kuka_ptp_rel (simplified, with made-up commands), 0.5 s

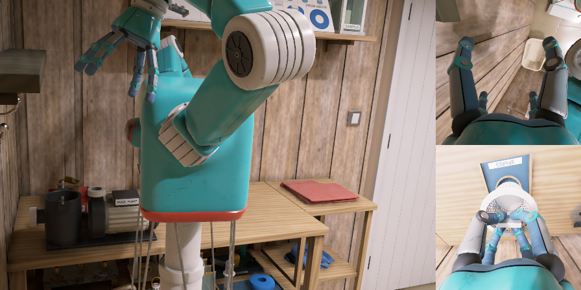R joints -11 121 -111 113 68 31 54, -138 -611 209, -1 1 -100, 72 -70 -1, 10, tips 0 -12 122, 12 0 122, 0 11 122, -11 0 123. L joints 47 125 25 131 -38 105 -62, 176 329 633, 40 14 -91, -43 -84 -32, 126, tips 0 73 123, 73 0 123, 0 -73 123, -73 0 123. Torso joints 657. Base. Camera 147 1075 709, -20 -95 -23, -98 19 6

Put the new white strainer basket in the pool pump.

R: PTP_REL {A1 0.21, A2 5.52, A3 -1.50, A4 2.02, A5 -6.39, A6 1.49, A7 9.03}
R: GRIP(0.0)
L: PTP_REL {A1 0.09, A2 -0.14, A3 -0.05, A4 0.08, A5 -0.03, A6 0.06, A7 0.09}
